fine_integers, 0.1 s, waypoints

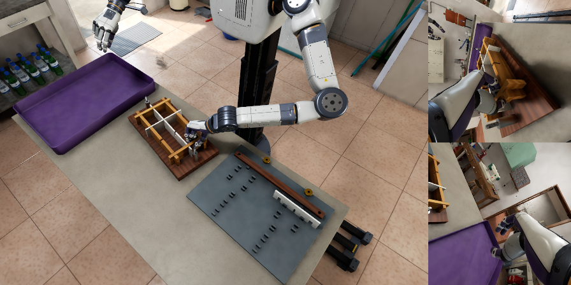R 484 -365 286, 45 -15 -88, 79 53 31, 37, tips 15 21 124, 24 72 125, 6 73 125, -10 40 66, -21 39 60. L 502 116 67, 49 -8 -87, 19 98 1, 7, tips 14 -35 124, 23 -57 125, 6 -57 125, -10 -43 56, -22 -42 51. Base. Camera 907 588 905, -44 -40 -80, -66 75 -1
48432,-36515,28645,13241,23035,1308,3696,1471,2088,12422,2366,7249,12519,600,7319,12500,-989,4013,6605,-2140,3942,5957,50186,11557,6731,2502,26106,-524,698,1428,-3484,12386,2345,-5693,12516,626,-5671,12530,-1045,-4285,5588,-2235,-4222,5114,0,0,0

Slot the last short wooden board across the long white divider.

48498,-36454,28655,13180,23032,1359,3669,1447,2073,12431,2363,7256,12517,597,7246,12518,-998,4019,6611,-2079,3943,5888,50180,11582,6585,2508,26127,-511,0,1478,-4234,12136,2295,-5293,12366,626,-5272,12330,-1015,-4216,5596,-2175,-4177,5113,1,13,0
